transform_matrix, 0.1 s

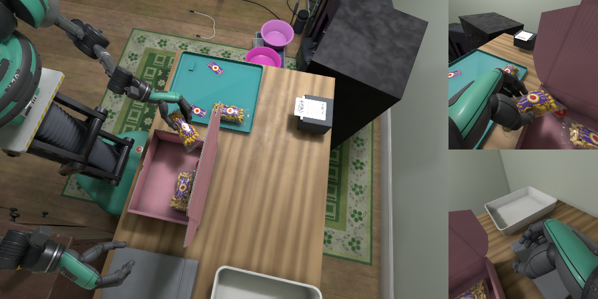R 459 -338 1044, 54 46 -71, 66 -76 1, 34, tips 15 22 125, 21 71 125, 4 71 125, -12 72 122, -28 74 109. L 480 73 969, 45 -49 -74, -74 -67 -1, 33, tips 16 -21 125, 21 -70 125, 4 -67 126, -13 -64 122, -27 -65 109. Base. Camera 679 -238 1703, -5 32 -95, 98 21 2
right matrix: 0.531 0.655 0.538 0.459 0.467 -0.755 0.460 -0.338 0.708 0.007 -0.706 1.044; gripper: 0.034; thumb: 0.015 0.022 0.125; index: 0.021 0.071 0.125; middle: 0.004 0.071 0.125; ring: -0.012 0.072 0.122; little: -0.028 0.074 0.109
left matrix: 0.493 -0.743 0.453 0.480 -0.555 -0.669 -0.494 0.073 0.670 -0.007 -0.742 0.969; gripper: 0.033; thumb: 0.016 -0.021 0.125; index: 0.021 -0.070 0.125; middle: 0.004 -0.067 0.126; ring: -0.013 -0.064 0.122; little: -0.027 -0.065 0.109
base: 0.000 0.000 0.000

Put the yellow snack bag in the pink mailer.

right matrix: 0.531 0.655 0.538 0.460 0.466 -0.755 0.460 -0.338 0.708 0.007 -0.706 1.044; gripper: 0.035; index: 0.021 0.072 0.125; ring: -0.012 0.071 0.122
left matrix: 0.356 -0.875 0.330 0.469 -0.651 -0.485 -0.583 0.020 0.670 -0.007 -0.742 0.968; gripper: 0.029; thumb: 0.015 -0.024 0.124; middle: 0.004 -0.067 0.125; ring: -0.013 -0.063 0.122; little: -0.027 -0.066 0.109
